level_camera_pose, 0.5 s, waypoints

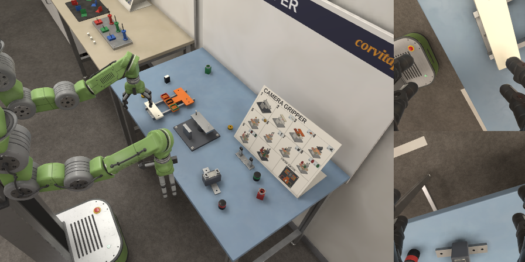R -138 1061 638, -1 100 0, -27 -1 96, 126, tips 18 -74 147, 18 74 147, -18 74 147, -18 -74 147. L -304 1056 1067, -1 100 0, 99 1 12, 103, tips 18 59 147, 18 -59 147, -18 -59 147, -18 59 147. Base. Camera 1174, -1 77 64, 100 1 0
R466765410499600500473499596126t500500500i500500500m500500500r500500500 L424764517499600500599501512103t500500500i500500500m500500500r500500500 B500500500

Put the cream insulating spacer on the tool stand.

R466765409500600500474500597126 L439768527500600500585500553103t500499500r500501500
